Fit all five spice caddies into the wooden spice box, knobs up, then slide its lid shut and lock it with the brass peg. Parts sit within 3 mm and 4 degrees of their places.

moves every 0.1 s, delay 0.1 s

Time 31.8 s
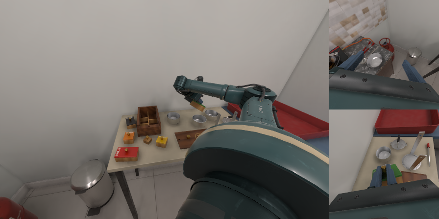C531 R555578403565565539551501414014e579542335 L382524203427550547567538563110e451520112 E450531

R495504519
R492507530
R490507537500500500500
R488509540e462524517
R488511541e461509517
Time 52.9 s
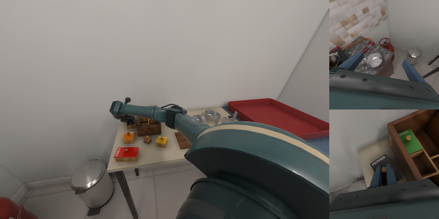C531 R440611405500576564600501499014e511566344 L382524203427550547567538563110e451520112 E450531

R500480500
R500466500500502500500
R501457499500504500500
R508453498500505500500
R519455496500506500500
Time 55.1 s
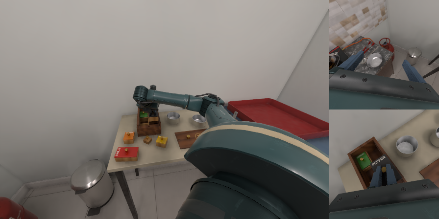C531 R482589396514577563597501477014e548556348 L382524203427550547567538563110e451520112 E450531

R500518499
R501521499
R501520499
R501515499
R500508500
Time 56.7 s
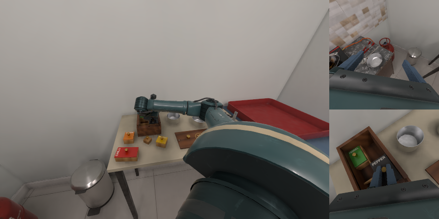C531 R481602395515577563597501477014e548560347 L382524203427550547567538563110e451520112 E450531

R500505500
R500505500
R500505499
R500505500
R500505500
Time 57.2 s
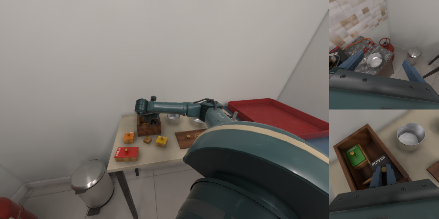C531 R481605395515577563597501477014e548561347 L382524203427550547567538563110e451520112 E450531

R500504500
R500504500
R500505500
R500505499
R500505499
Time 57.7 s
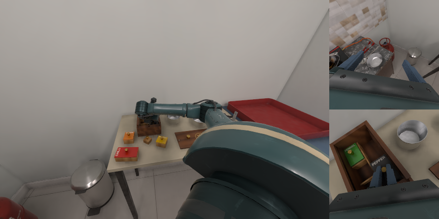C531 R481608395515577563597501476014e547562347 L382524203427550547567538563110e451520112 E450531

R500505500
R500504500
hold
hold
R500500500500500500510
R500500500500500500506
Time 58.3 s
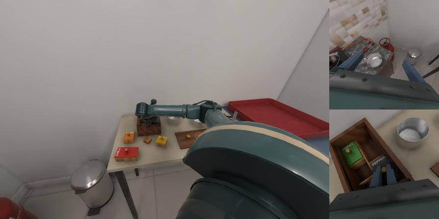C531 R481610395515577563597501477014e547563347 L382524203427550547567538563110e451520112 E450531

hold
hold
hold
hold
R500491500
R500481500
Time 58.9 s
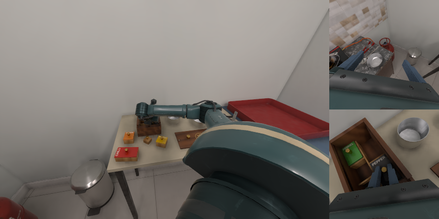C531 R481609395515577563597501477020e547563347 L382524203427550547567538563110e451520112 E450531

R500473500500498500500
R501470498499497500500
R504468489498495500500
R508470478498493500540e518483499
R514482467498493501500
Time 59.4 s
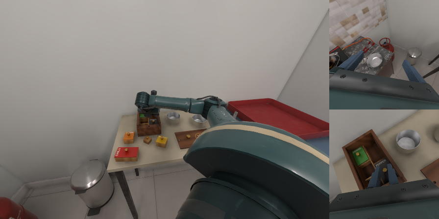C531 R482594392511578562598500482020e550558347 L382524203427550547567538563110e451520112 E450531

R518496458498495501500
R520504454498495500500
R519506454498495500500
R518508457498496500500
R516512463498496500500
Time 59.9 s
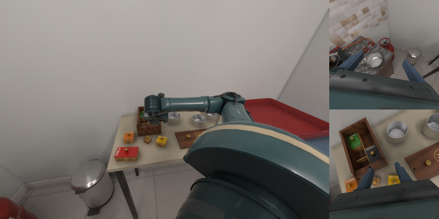C531 R492592370503579561600501493060e564552344 L382523203427550547567538563110e451520112 E450531

R510515477
R504516490
R501513497
R500508499
R500504499
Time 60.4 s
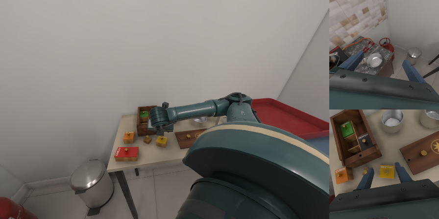C531 R495599361502580560600501496060e569551341 L382523203427550547567538563110e451520112 E450531

hold
hold
hold
R500510500500499500474
R500519500500499500469
R501522500
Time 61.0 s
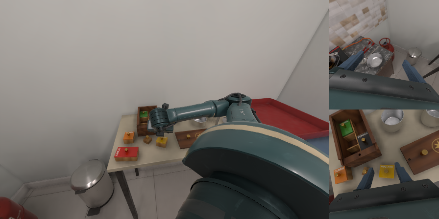C531 R495601361501580560600501496055e569552341 L382523203427550547567538563110e451520112 E450531

R500520500
R500516499
R500511499
R500506500
hold
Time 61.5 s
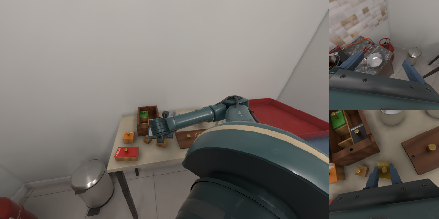C531 R495611361501580560600501496029e568554341 L382523203427550547567538563110e451520112 E450531

hold
R500499500499500500471
hold
hold
hold
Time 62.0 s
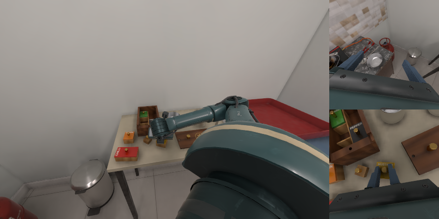C531 R495611361501581559600501496018e568554341 L382523203427550547567538563110e451520112 E450531

hold
hold
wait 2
R500492500
R500481500500499500500
R499468500501496500500
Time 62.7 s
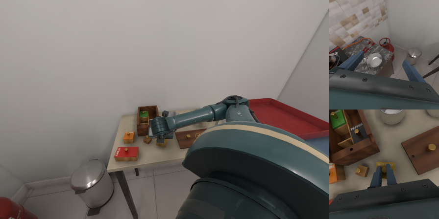C531 R495609361501581559600501497014e568554341 L382523203427550547567538563110e451520112 E450531

R498459500500493500500
R493453505500490500500
R487455511500487500500
R476467522500486500500
R466482532500487500500e481503510
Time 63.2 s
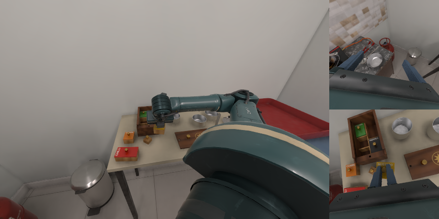C531 R491587364491581558599501514014e571548340 L382523203427550547567538563110e451520112 E450531

R460494537500487500500
R460498537501487500500
R462501535501488500500
R464503533500489500500
R475508524500492501500
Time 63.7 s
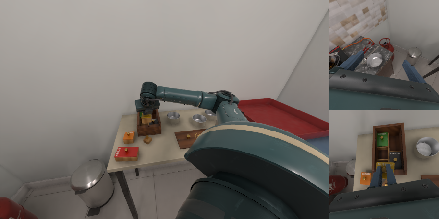C531 R471584383479581555593500536014e559552346 L382523203427550547567538563110e451520112 E450531

R486513513501496501500
R495512505
R498509501
R500504500500500500500
hold
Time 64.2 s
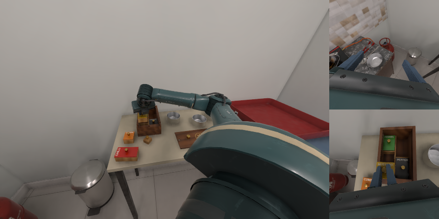C531 R466589388475581554591501541014e553555347 L382523203427550547567538563110e451520112 E450531

hold
R501500501
R502502501
R501510501
R500518500
R500522499
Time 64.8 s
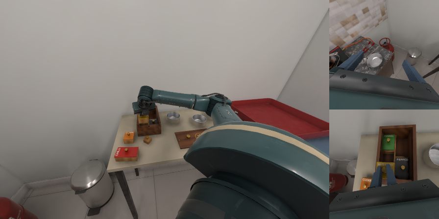C531 R466592388475581554591501541014e554555347 L382523203427550547567538563110e451520112 E450531

R499520498
R499514498
R500508499
R500504500
hold
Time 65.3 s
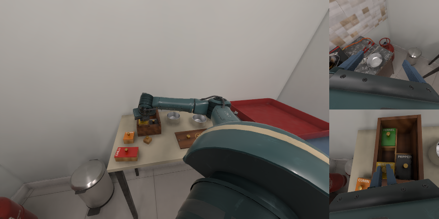C531 R466600388475581554591501541014e554558346 L382523203427550547567538563110e451520112 E450531

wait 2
R500500500
R501502500
R501503500
R500504500
R500504500
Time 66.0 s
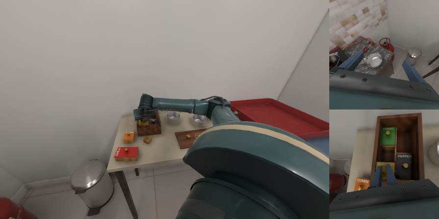C531 R466601388475581554591501541014e554558346 L382523203427550547567538563110e451520112 E450531

R500504500
R500504500
R500505500
R500505500
R500505500
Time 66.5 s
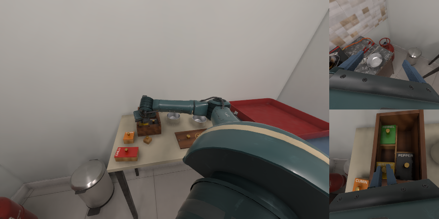C531 R466604388475581554591501541014e554559346 L382523203427550547567538563110e451520112 E450531

R500505500
R500505500
R500505500
R500505500
R500505500
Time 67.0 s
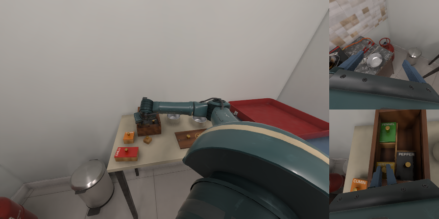C531 R466606388475581554591501541014e554559346 L382523203427550547567538563110e451520112 E450531

R500505500
R500505500
R500505499
R500503499
R500501500
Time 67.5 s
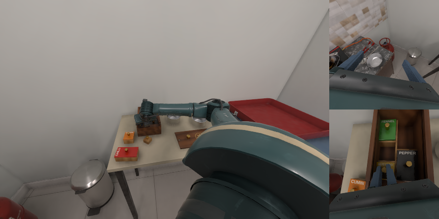C531 R466609388475581554591501541014e554560346 L382523203427550547567538563110e451520112 E450531

hold
hold
R500501500500500500510
R500501500500500500507
hold
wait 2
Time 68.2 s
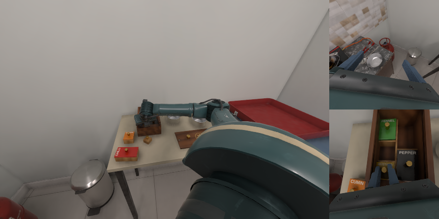C531 R466609388475581554591501541021e554560346 L382523203427550547567538563110e451520112 E450531

hold
R500491500
R500481500
R500472500
R498469499501501500500e497488503
R491468492502503501500e491492504
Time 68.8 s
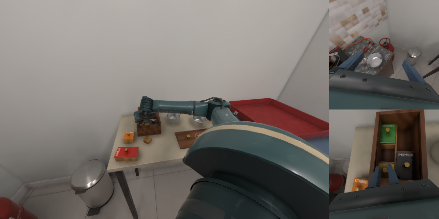C531 R466602388475581554591501541021e554559346 L382523203427550547567538563110e451520112 E450531

R483472482503503501539
R474485472503503501500
R468498467503503501500
R468508467502503501500
R472512471502502501500
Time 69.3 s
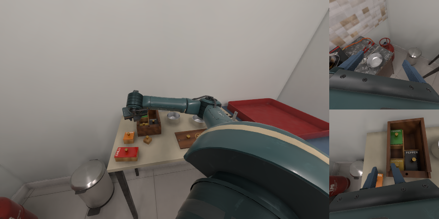C531 R456592377476577559593500537043e543559348 L382523203427550547567538563110e451520112 E450531

R482515481501501500500
R492516491
R498513498
R499508500
R500503500
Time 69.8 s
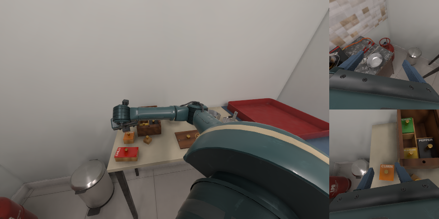C531 R447599368477576561594500535060e534564348 L382523203427550547567538563110e451520112 E450531

hold
hold
hold
R500510500500500500474
R500519500500500500470
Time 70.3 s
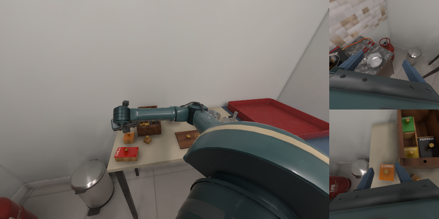C531 R447600368477576560594501535060e534565348 L382523203427550547567538563110e451520112 E450531

R500523500
R500520500
R501516500
R500511500
R500506500
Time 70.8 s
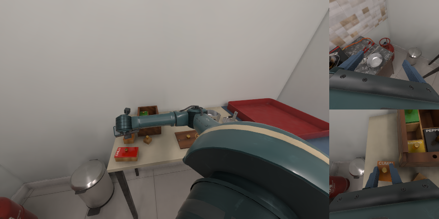C531 R447610368477576560594500535030e534568347 L382523203427550547567538563110e451520112 E450531

hold
hold
R500499500500500500470
hold
hold
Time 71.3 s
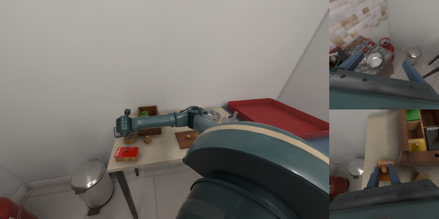C531 R447611368477576560594500535021e534569346 L382523203427550547567538563110e451520112 E450531

R500500500
hold
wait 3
R500491500e500493502
R500481500
R500468500
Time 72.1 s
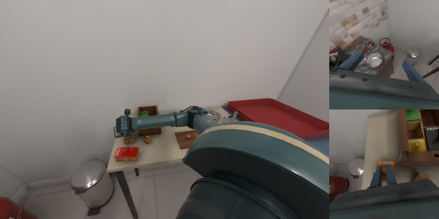C531 R447610368477576560594500535014e534568347 L382524203427550547567538563110e451520112 E450531

R500460501500499500500
R503453506500498500500
R507455514500498500500
R513467528500498500500
R518481540500498500500
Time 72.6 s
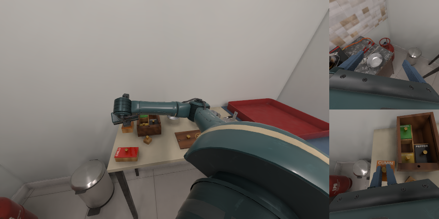C531 R449589371476576560593500537014e536560349 L382524203427550547567538563110e451520112 E450531

R521492547500498500500
R522498548501498500500
R522501547501498500500
R520503542500498500500
R514507529
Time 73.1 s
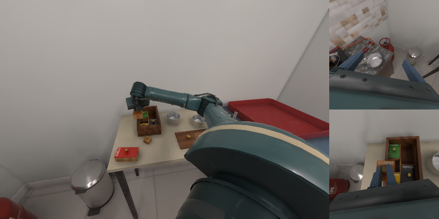C531 R459585395474576559592500540014e547556348 L382524203427550547567538563110e451520112 E450531

R507512516
R503511506
R501507501
R500503500
hold
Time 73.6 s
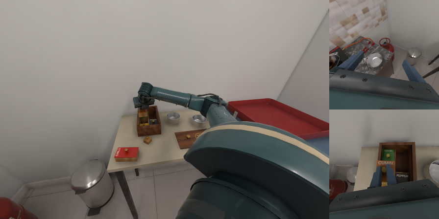C531 R463589403473576559591500541014e549557348 L382524203427550547567538563110e451520112 E450531

hold
hold
R501509499
R501518499
R501523500e503503499
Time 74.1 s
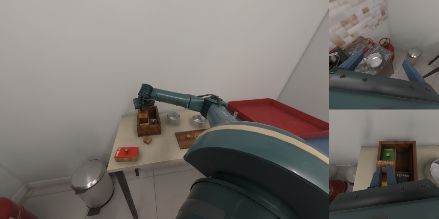C531 R464592403474577559591500541014e549557348 L382524203427550547567538563110e451520112 E450531

R499520500
R499514500
R499509499
hold
hold
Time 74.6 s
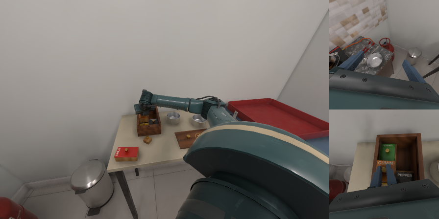C531 R463600403474577559591500541014e550558347 L382523203427550547567538563110e451520112 E450531

hold
R500500500
R501502500
R501504500
R501504500501499500500
R500504500
R500504500500500500500
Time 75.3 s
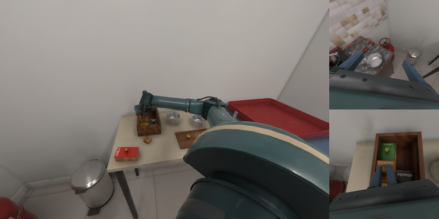C531 R464601403473576559591500542014e550559347 L382523203427550547567538563110e451520112 E450531

R500505500
R500505500
R500505500
R500505500
R500505500
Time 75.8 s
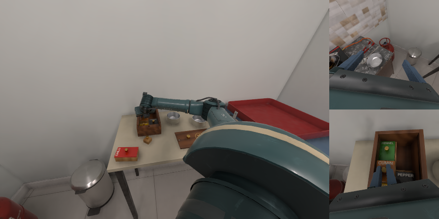C531 R464604403473576559591500542014e550560347 L382523203427550547567538563110e451520112 E450531

R500505500
R500505500
R500505500
R500505499
R500505499
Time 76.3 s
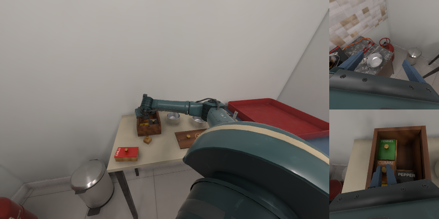C531 R463607403473576559591500542014e550561347 L382523203427550547567538563110e451520112 E450531

R500505500
R500504500
R500503500
hold
hold
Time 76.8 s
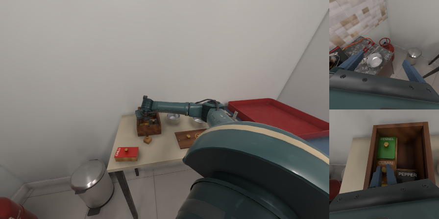C531 R463609403473576559591500542014e550561347 L382523203427550547567538563110e451520112 E450531

R500501500500500500510
R500501500500500500506
hold
hold
hold
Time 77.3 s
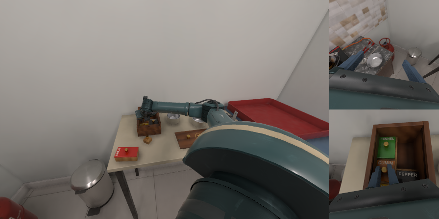C531 R463609403473576559591500542020e550562347 L382523203427550547567538563110e451520112 E450531

hold
R500491500
R500482500500499500500
R500477500500496500500
R499477499500492500500
R498475498500488500500
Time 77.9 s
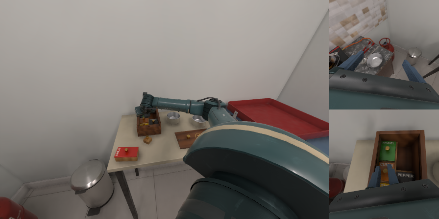C531 R464602403471576558589500545020e551560347 L382523203427550547567538563110e451520112 E450531

R497475495500484500500
R496479486500482500500
R494485474500482500540
R492491462500483500500
R491498453500484500500
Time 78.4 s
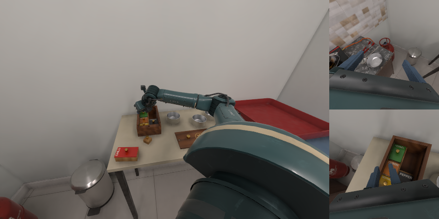C531 R461591395455576547572499569030e557555346 L382523203427550547567538563110e451520112 E450531

R490502447499484500500
R490502446499484500500
R491502447500485500500e506496498
R491503447500485500500e503496499
R490502447499485500500
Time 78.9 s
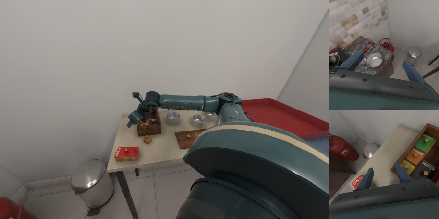C531 R456592367444576533549499587060e562553344 L382523203427550547567538563110e451520112 E450531

R491503447499485500500
R491506450500486500500
R493510457500488500500
R495514472499492500500
R498515486499496500500
